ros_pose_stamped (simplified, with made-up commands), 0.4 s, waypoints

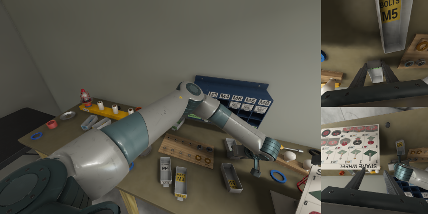R 570 -198 301, 50 3 -87, -5 100 0, 68. L 709 3 22, 44 23 -87, -47 88 0, 51. Base. Head 38 34. Camera 126 53 630, 65 52 -56, 62 -78 0
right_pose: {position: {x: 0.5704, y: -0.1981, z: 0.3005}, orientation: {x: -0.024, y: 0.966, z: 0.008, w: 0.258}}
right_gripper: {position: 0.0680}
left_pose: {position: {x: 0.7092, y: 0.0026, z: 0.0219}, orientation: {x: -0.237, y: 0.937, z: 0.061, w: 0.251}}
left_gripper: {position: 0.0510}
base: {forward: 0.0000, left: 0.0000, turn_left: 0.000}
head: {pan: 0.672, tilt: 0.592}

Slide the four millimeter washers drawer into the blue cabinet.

left_pose: {position: {x: 0.7058, y: 0.0013, z: 0.0566}, orientation: {x: -0.237, y: 0.937, z: 0.061, w: 0.250}}
left_gripper: {position: 0.0400}
base: {forward: 0.0001, left: 0.0000, turn_left: 0.000}
